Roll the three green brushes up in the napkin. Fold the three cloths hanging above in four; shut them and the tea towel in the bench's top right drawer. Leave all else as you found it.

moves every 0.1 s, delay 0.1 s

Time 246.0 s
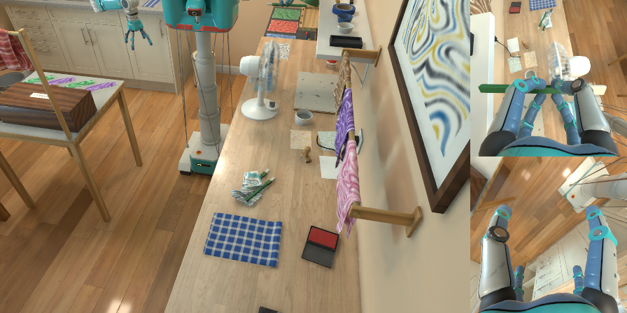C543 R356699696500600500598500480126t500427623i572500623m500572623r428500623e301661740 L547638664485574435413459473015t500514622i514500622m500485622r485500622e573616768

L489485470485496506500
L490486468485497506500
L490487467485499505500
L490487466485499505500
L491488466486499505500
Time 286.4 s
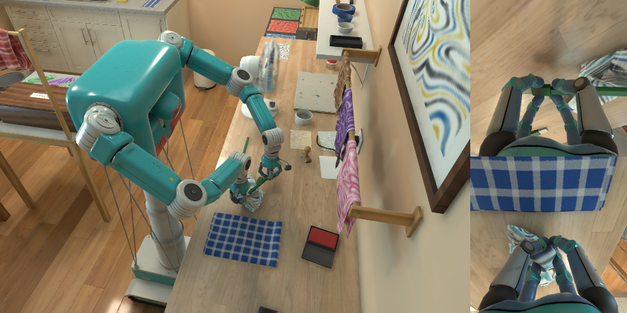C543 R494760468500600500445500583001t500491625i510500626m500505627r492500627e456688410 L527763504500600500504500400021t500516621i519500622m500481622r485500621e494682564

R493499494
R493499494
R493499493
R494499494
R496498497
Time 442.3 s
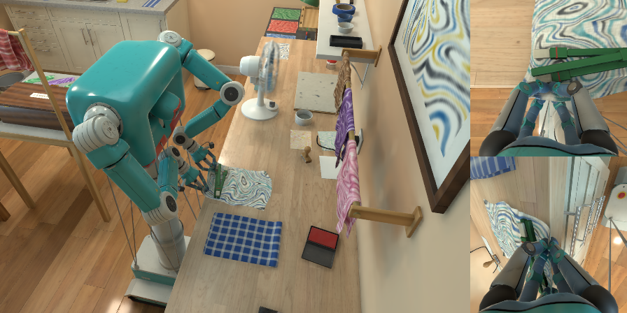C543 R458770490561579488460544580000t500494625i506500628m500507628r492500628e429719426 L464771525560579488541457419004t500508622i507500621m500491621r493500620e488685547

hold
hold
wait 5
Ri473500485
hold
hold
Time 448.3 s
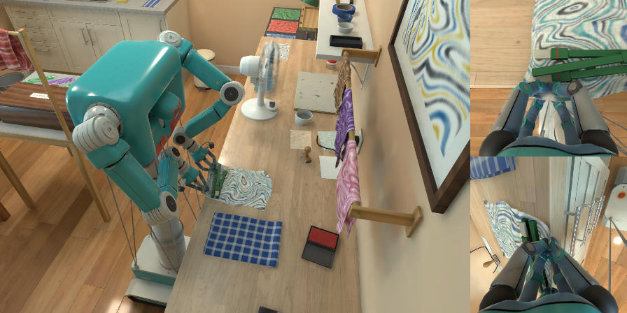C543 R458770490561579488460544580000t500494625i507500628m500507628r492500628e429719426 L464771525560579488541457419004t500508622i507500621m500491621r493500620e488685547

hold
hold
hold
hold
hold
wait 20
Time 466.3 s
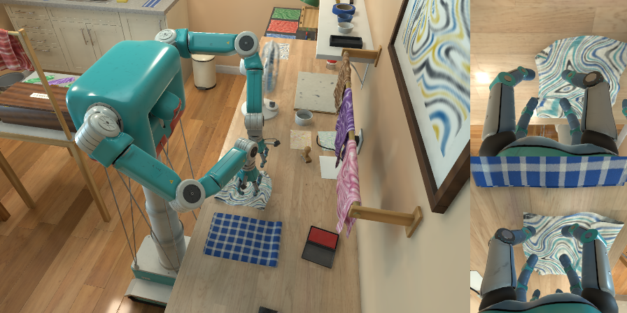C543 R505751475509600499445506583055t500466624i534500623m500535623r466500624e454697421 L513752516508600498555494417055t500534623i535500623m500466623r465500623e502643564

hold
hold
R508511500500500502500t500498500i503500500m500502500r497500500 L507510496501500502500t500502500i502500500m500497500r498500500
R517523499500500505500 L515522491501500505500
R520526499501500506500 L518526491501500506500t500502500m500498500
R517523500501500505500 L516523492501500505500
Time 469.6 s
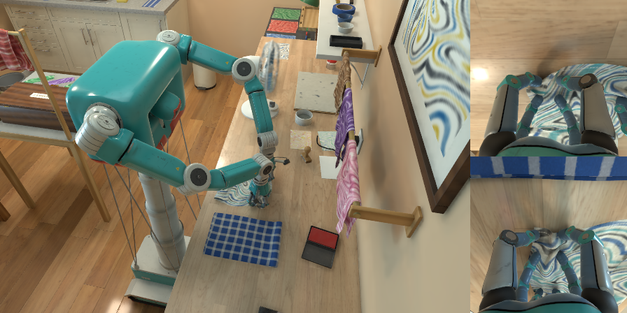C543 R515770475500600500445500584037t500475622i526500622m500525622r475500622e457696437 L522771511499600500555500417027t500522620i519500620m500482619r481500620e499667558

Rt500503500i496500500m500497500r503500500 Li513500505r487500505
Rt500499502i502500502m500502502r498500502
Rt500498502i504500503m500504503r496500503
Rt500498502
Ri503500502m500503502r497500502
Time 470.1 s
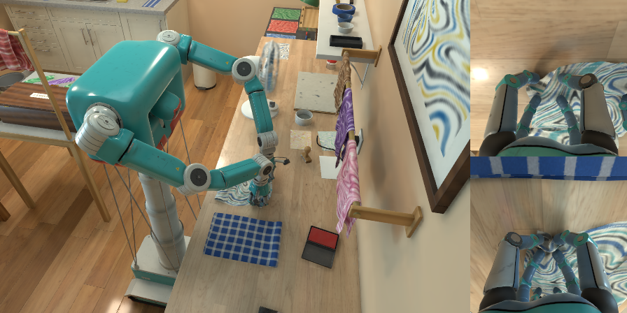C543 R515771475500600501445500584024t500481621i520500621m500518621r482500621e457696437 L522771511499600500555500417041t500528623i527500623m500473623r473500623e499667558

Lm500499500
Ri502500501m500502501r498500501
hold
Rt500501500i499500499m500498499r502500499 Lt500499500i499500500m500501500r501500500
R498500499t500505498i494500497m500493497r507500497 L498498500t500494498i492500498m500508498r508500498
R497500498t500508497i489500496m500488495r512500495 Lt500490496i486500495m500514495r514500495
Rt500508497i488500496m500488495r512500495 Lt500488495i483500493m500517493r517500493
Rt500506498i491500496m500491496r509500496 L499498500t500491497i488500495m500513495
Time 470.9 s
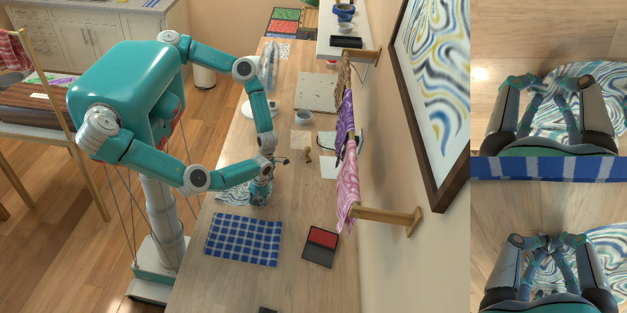C543 R515771474500600500445500584012t500487620i514500619m500512619r488500619e457696437 L522771511499600500555500417025t500520621i518500620m500482620r482500620e499667558

Rt500504499i494500498m500494498r506500498 Lt500506503i507500504m500493504r493500504
Rt500504499i495500498m500494498r505500498 Lt500504504i506500506m500494506r494500506
Lt500502503i504500505m500496505r495500505
Rt500504499i494500498r506500498 Li499500502r501500502
Rm500493497 Lt500496500i496500500m500505500r504500500
Rt500505498i493500497r507500497 Lt500496501i495500500m500505500r505500500
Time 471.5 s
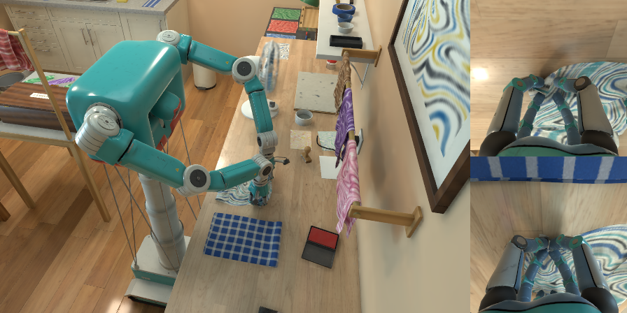C543 R515771474500600500445500584005t500490620i510500619m500509619r491500618e457696437 L522771511499600500555500417022t500519623i518500623m500483623r482500623e499667558

Rm500492496 Lt500496501i495500500m500505500r505500500
Rt500506497i492500496r508500496 Lt500495500i495500500m500505500r505500500
Lt500494500i494500500m500506500r505500500
Lt500494500i494500500m500506500r505500500
Lt500495500i494500500m500506500r506500500
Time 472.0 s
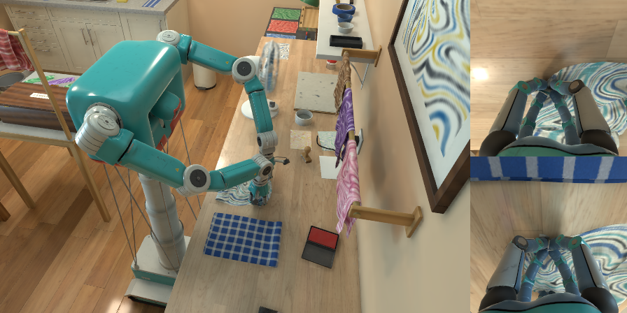C543 R515771475500600500445500584005t500490620i510500619m500509619r491500619e457696437 L522771511499600500555500417009t500512623i511500624m500490624r489500623e499667558

Rm500491496 Lt500494500i493500500m500508501r506500500
Lt500494500i491500501m500509501r507500501
Lt500493499i489500499m500508499r508500501
Lt500492498m500504495r509500499
Rr509500496 Lt500493496i486500494m500515494r513500495
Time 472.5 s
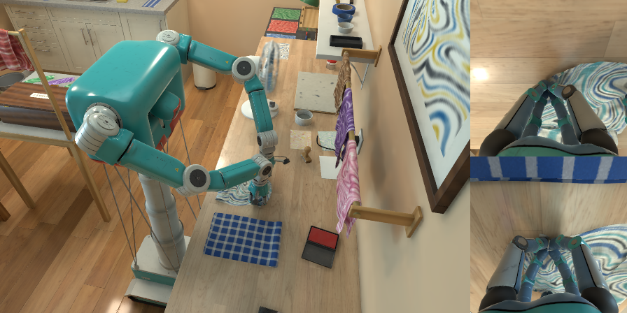C543 R515771474500600500445500584005t500490620i510500619m500509619r491500619e457696437 L522770510500600500555500417000t500506625i507500628m500492628r493500627e499666558

Lt500489493i479500490m500522490r521500490
Lt500485490i473500485m500529485r527500485
Rt500506497
Ri491500496
R500499500
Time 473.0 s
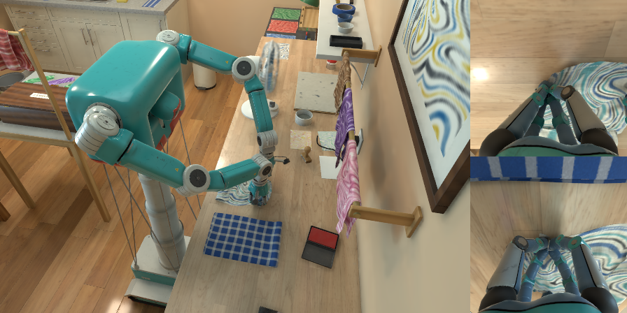C543 R515771475500600500445500584005t500490620i510500619m500509620r491500620e457696437 L522770511500600500555500417000t500504624i506500628m500494628r494500627e499666558

Rt500507497
Rm500490495
Ri491500495r510500495
hold
Rt500508496i490500495
hold
Rm500489494
hold
Rr511500494
hold
R500498500 L499500501500500500500
R501496500500500499500 L500498500500500499500
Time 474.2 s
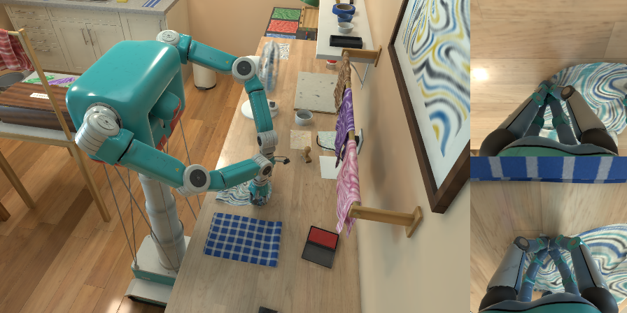C543 R515770475500600500445500584004t500491621i509500620m500508620r492500620e457696437 L522770510500600500555500417000t500504624i507500628m500494628r494500627e499666558

R502493500499500498500 L501495500500500498500
R502492500499499497500 L502493499499500497500
R504491500499499497500 L504492499499500497500
R506492500499500497500 L506492498499500497500
R508492499499500496500 L508492498500500496500
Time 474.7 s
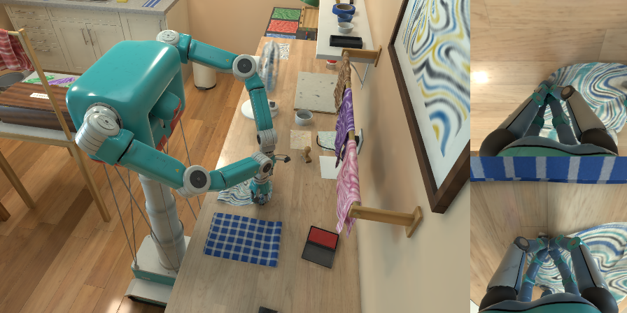C543 R517767474504600499445503583004t500491621i509500620m500509620r492500620e457696435 L524768510504600499555497417000t500504624i507500628m500494628r494500627e499664558

R509493498500500496500 L509492499500500496500
R509493498500500497500 L508492498499500496500
R508493498499500497500 L509492498499500497500
R508492499499500496500 L509493499499500497500
R509492499499500496500 L509493499499500496500
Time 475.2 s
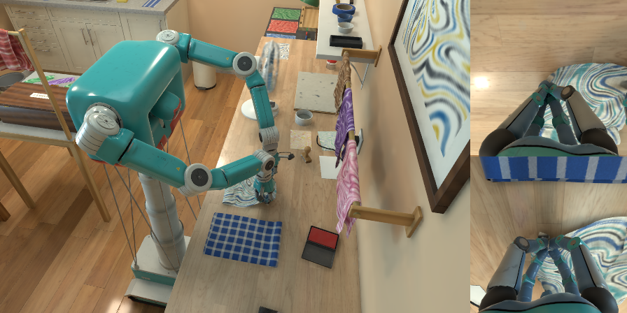C543 R522764473510599498445507583004t500491621i509500620m500509620r492500620e458694435 L529764509510599498555493417000t500504624i506500628m500494628r494500627e500661558

R507494499499500497500 L506494499
L502496499500500498500
R500498500
R499498500 L499498500500500500500
hold
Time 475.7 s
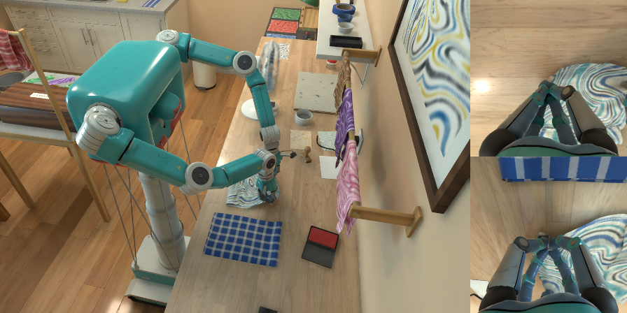C543 R525762473514599497445510583004t500491621i509500620m500509620r492500620e459693435 L532763508514599497555490417000t500504624i506500628m500494628r494500627e500659557

hold
hold
R494493501500500499500 L494493501500500499500
R489487502 L489488503
R487485503500500498500 L488485503500500498500
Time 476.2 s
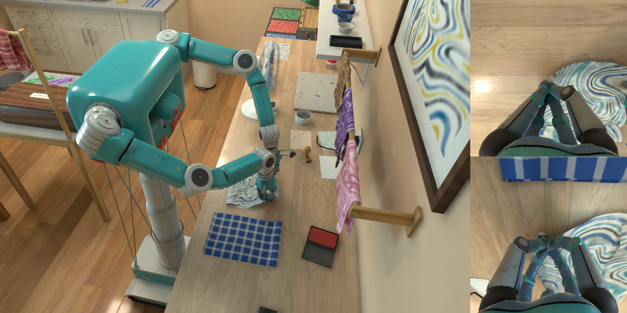C543 R523761473514599497445510583004t500491621i509500620m500509620r492500620e459693434 L531761509514599497555490417000t500504624i506500628m500494628r494500627e500658557

R488485503 L487485503
R488486503500500499500 L487486503499500499500
R487487503500500498500 L487486504499500499500
R486488503 L486487503500500498500
R486487503499500498500 L485488503500500498500
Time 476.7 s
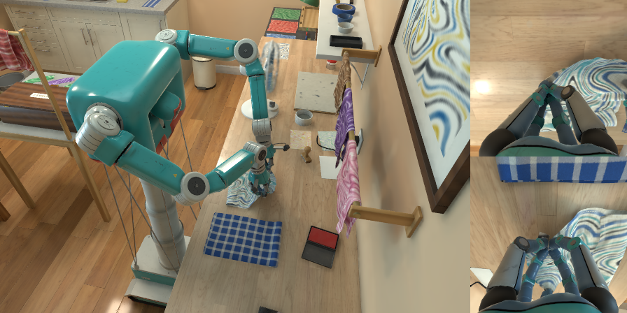C543 R517754475517598497446512583004t500491621i509500620m500509620r492500620e457695427 L524754511517598496554488417000t500504624i506500628m500494628r494500627e502648559

R486488503499500498500 L485489503500500498500
R485489503500500498500 L485489504500500498500
R485490503500500498500 L485489503499500498500
R485490503499500497500 L484490503499500497500
R484490503 L484491503
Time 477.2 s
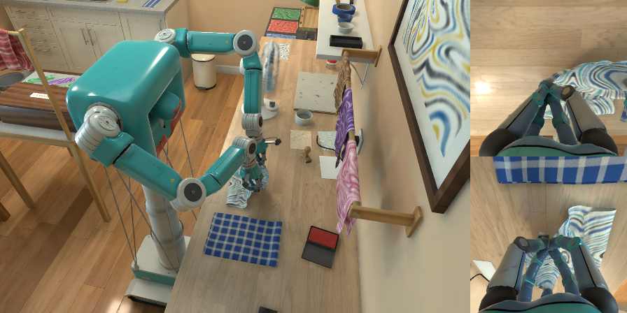C543 R510749476521598496446515583004t500491621i509500620m500509620r491500620e455696422 L517749512521598495554484417000t500504624i507500628m500494628r494500627e501640560

R483491504500500498500 L484492503500500498500e498489496
R484493504500500498500 L484493503500500498500e499493498
R484495503499500498500 L482494503500500498500e499496499
R483495504499500498500 L482496504499500498500
R482496504500500498500 L482497505500500497500
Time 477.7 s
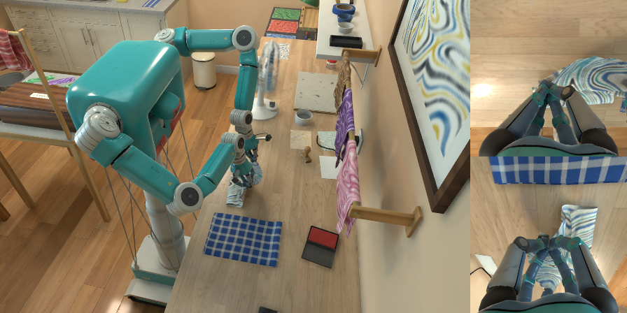C543 R501746478525597495447519583004t500491621i509500620m500509620r491500620e452698419 L508746514525597495553482417000t500504624i506500628m500494628r494500627e501635560

R482497504500500498500 L483496504500500497500
R482498503499501498500 L482498503500500498500
R483498504499500497500 L482499503499500498500
R483500504500500497500 L482500504499500498500
R482502504500500497500 L483502504500500497500
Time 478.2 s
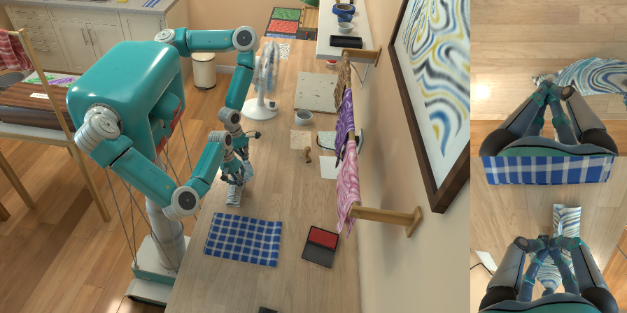C543 R492745480530595494448522582004t500491621i509500620m500509620r491500620e449701417 L499745516529595494552479417000t500504624i506500628m500494628r494500627e501636560

R483503503499500497500 L483504503500500496500e500508493
R483505503499500497500 L483505503499500496500
R483506504499500497500 L483506504499500497500
R483507504499500497500 L483507504499500497500
R484507504500500497500 L484507504500500496500
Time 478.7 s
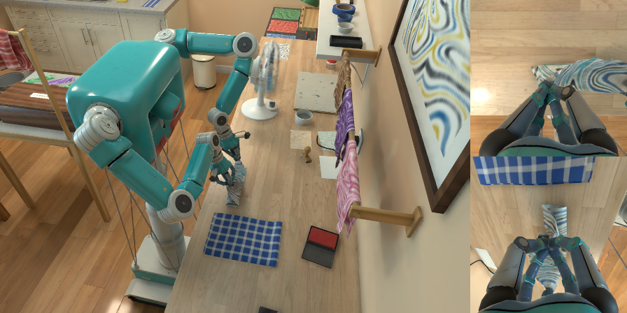C543 R483748482535593493449526582004t500491621i509500620m500509620r491500620e445704417 L491748517535593493551475418000t500504624i506500628m500494628r494500627e501642559

R484507503500500496500 L485508503500500496500
R485508502499500496500 L485508503499500497500
R486509503499500497500 L485509503499500497500
R487509504499500497500 L487510503500500496500e497518491
R487509503499500496500 L487510503500500496500e496518490
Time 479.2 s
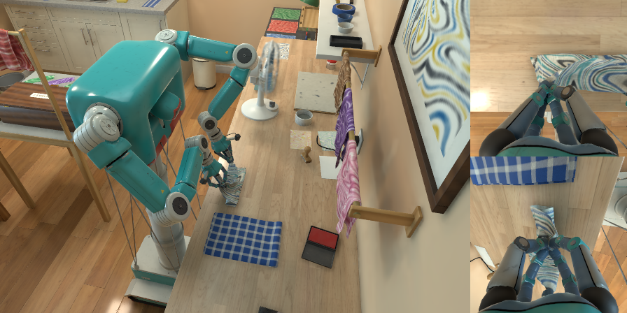C543 R476753483541591492451530582004t500491621i509500620m500509620r491500620e441708417 L483753519541591492549470418000t500504624i506500628m500494628r494500627e501651556

R487510502499500496500 L488510503499500496500e496518492
R488510503500500497500 L488510503499500497500
R489511503500500497500 L489511502499500497500
R490511502499500496500 L490512502499500496500
R490511502499500496500 L490512502500500496500
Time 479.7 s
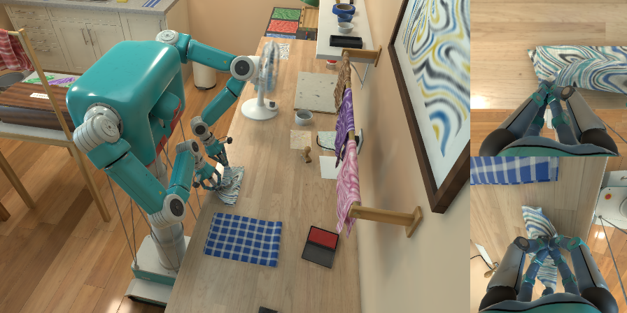C543 R470759484547588491453534582004t500491621i509500620m500509621r491500620e437712418 L477759520547588490547466418000t500504624i506500628m500494628r494500627e498661552

R490512502499500497500 L490512502500500497500
R491513502500500498500 L491512502500500498500
R491513502500500498500 L492513502499500498500
R492513502499500498500 L493513502499500497500e492517495
R495508501 L495508502e494510495
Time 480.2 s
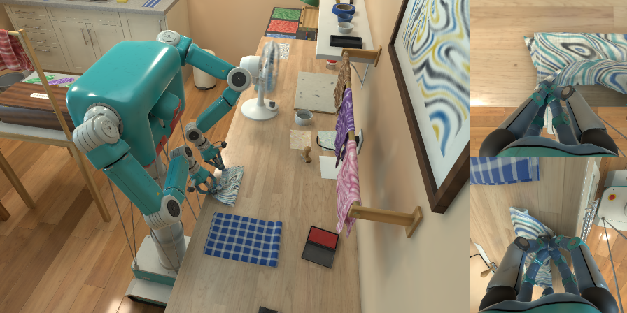C543 R465766485551585490455537581004t500491621i509500620m500509621r491500620e433715419 L473766521551585489545463419000t500504624i506500628m500494628r494500627e495671550

R498502500500500499500 L497502500
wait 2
R500498500
hold
Lt500486492m500527485r525500486
R499499500t500503498i495500497m500495497r505500497 L499499501t500493495i482500491m500518491r517500491
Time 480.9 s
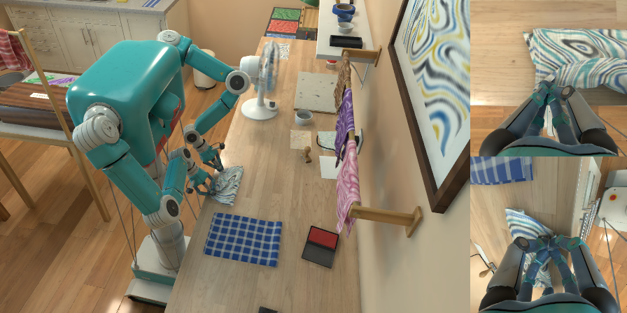C543 R465768485552585489455538581004t500491621i509500620m500509621r491500620e432716420 L472768521552585489545462419000t500504624i506500628m500494628r494500627e494674548

R498500500t500494501i505500501m500506501r494500501 Lt500506498i499500495m500501495r498500497
Rt500488502i513500503m500513503r487500503 L498500501t500515500i508500494m500493494r492500495
R498499500t500487502i514500503m500514503r486500503 Lt500515500i516500496m500483497r489500494
R498499500t500492501i510500502m500510502r490500502 L498499501i516500496m500484496r484500497
R498500500i504500501 L498499501i511500499m500489499r489500500
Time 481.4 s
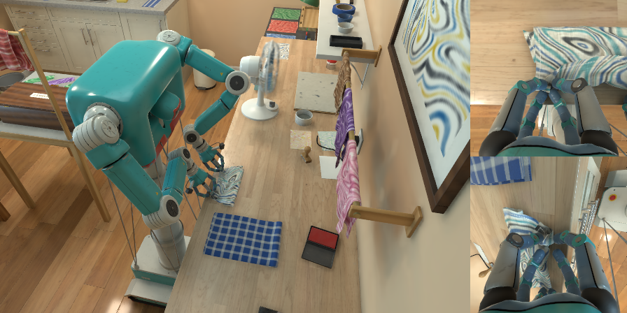C543 R464768485552585489455538581028t500479623i521500623m500520623r480500623e432716420 L472768521552585489545462419020t500518623i515500623m500485624r488500622e493674548

R498500500i501500500 L498500501t500501500i503500500m500498499r494500501
R498499500 L498500501i499500501m500501501
R498498500 L498498502
R498497500t500496500i504500500m500504500r496500500 L498497502t500505500i504500500m500496500r495500500
R498494500500500501500t500493500i507500500m500507500r493500500 L498494502500500501500t500507500i506500500m500494500r493500500
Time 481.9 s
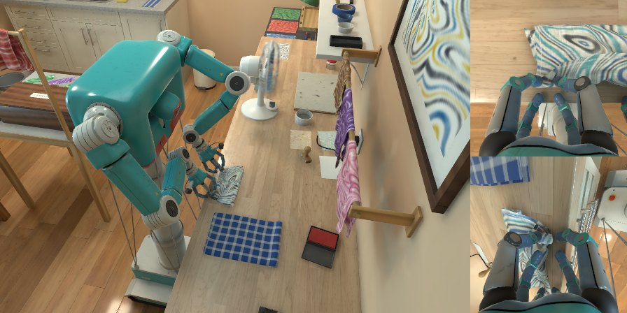C543 R463768485552585489455538581032t500477623i523500623m500523623r477500623e431716420 L471768522552585489545462419027t500520623i521500623m500479623r480500623e493674549

R498491500501500503500 L497491503
R498489500501500503500 L497489504501500501500
R498489500500500503500 L497488504501500502500
R500488501500500503500 L498487505
R502487503501500504500t500496500i504500500m500504500r496500500 L500485508500500502500t500504500i504500500m500496500r496500500
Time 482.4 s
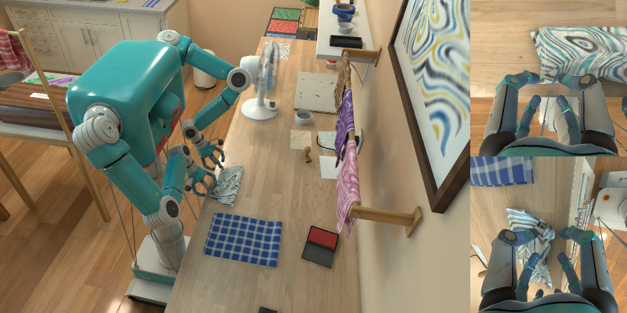C543 R463764485548587490454535581046t500470623i529500623m500530624r470500623e432715419 L469763524550586490546464418040t500527623i527500623m500473623r473500623e495671550

R507487504501500506500t500490500i510500500m500510500r490500500 L504482512501500503500t500505500i505500500m500495500r495500500
R512487506502500508500 L507480515501500505500e511473514
R515487506502500510500i507500500 L510477518501500506500e511467518
R517487507502500510500 L512476520501500505500e512463523
R518487508502500510500 L513475521501500505500
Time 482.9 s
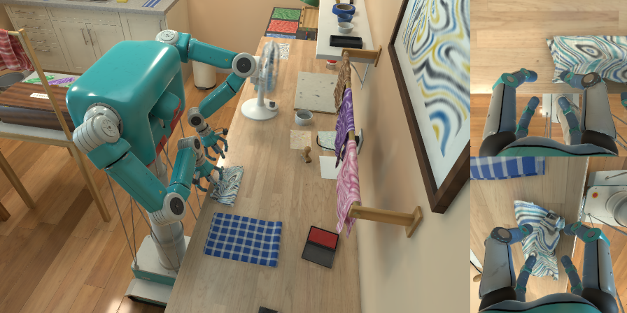C543 R468757488535593493449526582065t500461623i539500623m500539624r461500623e437713421 L473753531543590491548469418050t500532623i531500623m500469623r468500623e500659556

R518488508502500511500 L513476521501500506500e507465535
R518489508502500511500 L513477520501499506500e505471548
R517491508502500510500t500496500i504500500m500504500r496500500 L513478519501500505500e500479552
R517494509502500509500t500492500i508500500m500508500r492500500 L513479517501500503500e498480549
R516498510502500508500 L513480516e494484542
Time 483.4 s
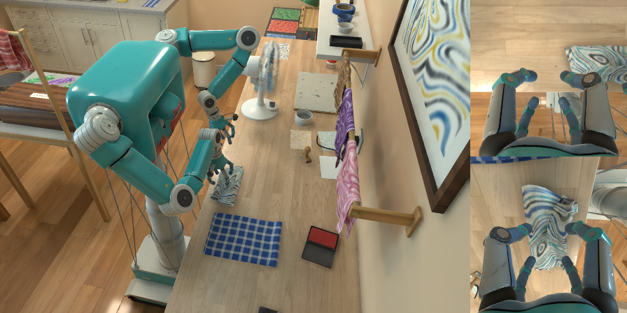C543 R478752492516599496446512583069t500458623i541500623m500541624r459500623e444709426 L480742542534594493551475418050t500532623i532500623m500469623r468500623e503643578

R515502510502500507500 L513482514e492487537
R515504510502500507500 L514483513e491486536
R516505511502500507500 L514483513e489487535
R514504511501500507500 L513485512e489488532
R508502507 L508490507e492495520
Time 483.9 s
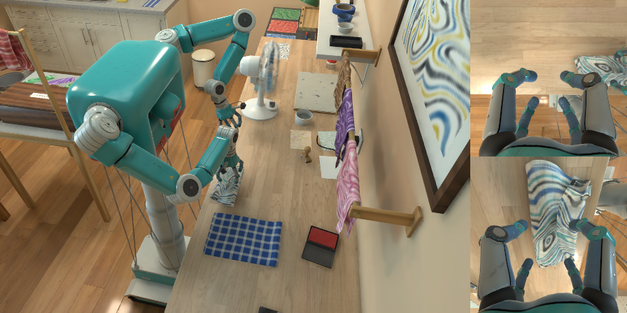C543 R486754498502600500445502583081t500453623i547500623m500547624r453500623e449705435 L488733550534594493551476418050t500532623i532500623m500469623r468500623e498635598

Le497499508
L499499500500500500500
hold
Rt500496500i504500500m500504500r496500500
R500502500t500489500i511500500m500511500r489500500
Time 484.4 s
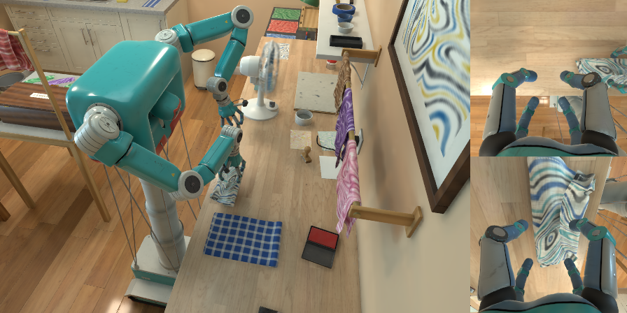C543 R487755499500600500445500583081t500453623i547500623m500547624r453500623e450704438 L489731551534594493551476418050t500532623i532500623m500469623r468500623e496633604

R501505500500500501500i510500500r490500500
R500506500t500494500
R500506501501500501500
R500506501
R501506500500500501500
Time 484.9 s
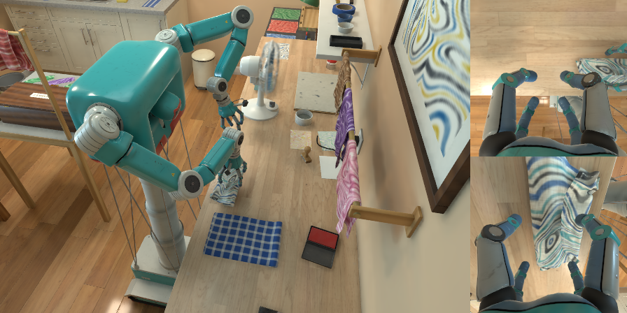C543 R488758499498600500445499583102t500442623i557500623m500558624r443500623e450704438 L489731551534594493551476418050t500532623i532500623m500469623r468500623e496633604

R501506500500500501500 L499498500
R500506501500500501500t500499500i501500500r499500500
R499507501500499501500
R499508500
R499509500500500501500
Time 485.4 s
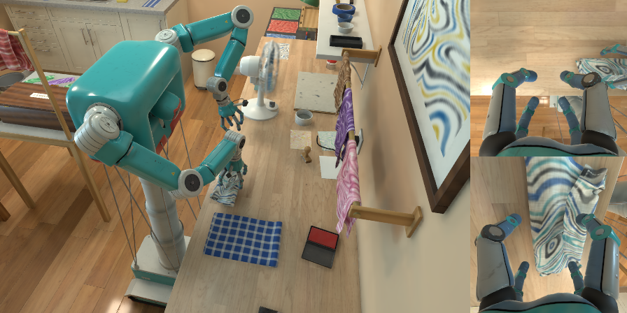C543 R488762499496600500444498583103t500442624i558500623m500558624r442500623e450705440 L489731551534594493551476418050t500532623i532500623m500469623r468500623e496633604

R499509500
R499509500
R500509500
R500509500501500501500
R499508500
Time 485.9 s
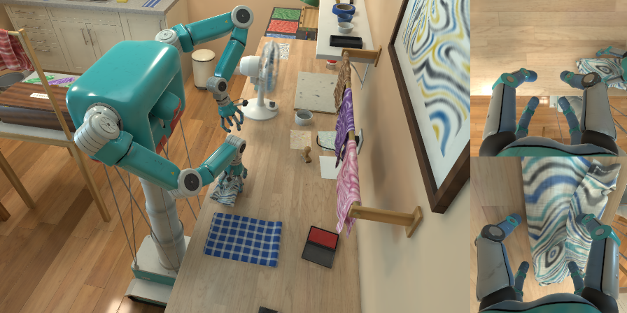C543 R488768499495600500445497583103t500442624i558500623m500558624r442500623e449705441 L489731551534594493551476418050t500532623i532500623m500469623r468500623e496633604

R499505500
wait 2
Rr499500500
Rt500505500i497500500m500497500r504500500
Rt500512500i489500500m500489500r511500500
Ri489500500r512500500
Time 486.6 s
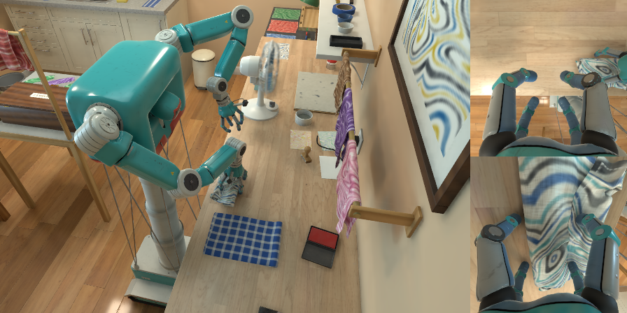C543 R488770499495600501445496583102t500442623i558500623m500557624r442500623e448706442 L489731551534594493551476418050t500532623i532500623m500469623r468500623e496633604

Rt500509500i489500500m500489500r512500500
Ri496500500m500496500r505500500
Rt500504500i495500500m500496500r505500500
Rt500501500i499500500m500499500r501500500
Rt500499500i491500499m500491499r509500499
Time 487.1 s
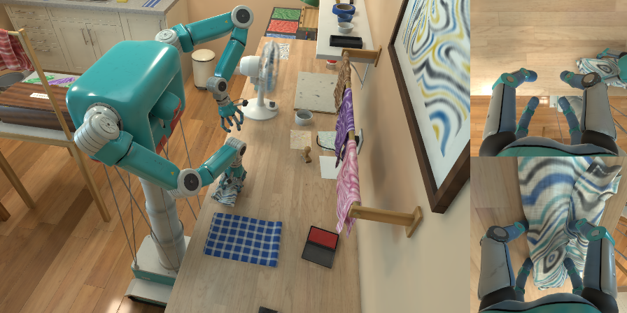C543 R488770499495600501445496583078t500455624i546500623m500546624r455500623e448706442 L489731551534594493551476418050t500532623i532500623m500469623r468500623e496633604

Rt500500499i491500499m500490499r510500499
Rt500501499i492500499
Rt500503499i494500499m500494499r506500499
Rt500503500i495500500m500496500r505500500
Ri497500500r503500500
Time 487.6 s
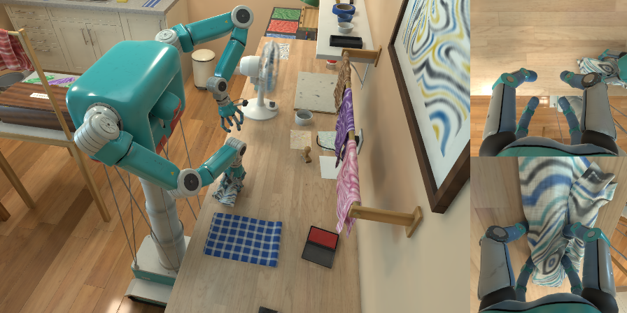C543 R488770499495600501445496583066t500456623i536500622m500536623r465500622e448706442 L489731551534594493551476418050t500532623i532500623m500469623r468500623e496633604

hold
Rt500501500
hold
hold
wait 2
Rm500499500
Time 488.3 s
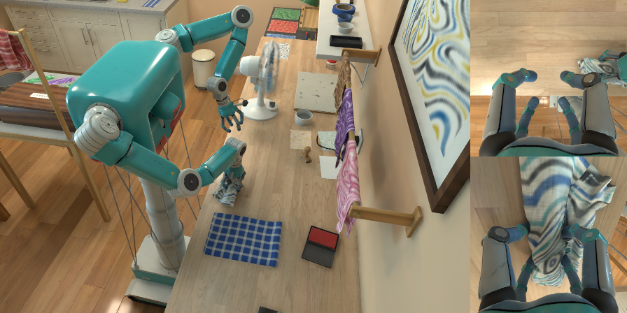C543 R488770499495600501445496583062t500459623i534500622m500534623r466500622e448706442 L489731551534594493551476418050t500532623i532500623m500469623r468500623e496633604

Rt500502500i498500500m500497500r503500500
Rt500503500i496500500m500495499r505500500
Rt500503500i495500500
Rt500503500m500494499r506500499
Rt500503500i496500499m500494499
Rt500503500i496500499m500493499r507500499
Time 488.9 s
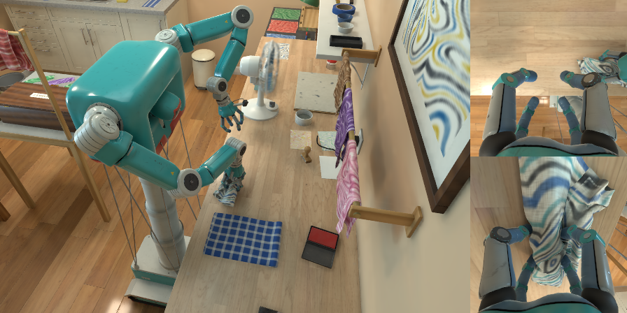C543 R488770499495600501445496583058t500462623i530500623m500533623r467500623e448706442 L489731551534594493551476418050t500532623i532500623m500469623r468500623e496633604

hold
Rt500502500
Ri496500500m500493499r508500499
hold
Rt500503499m500492498r508500498
hold
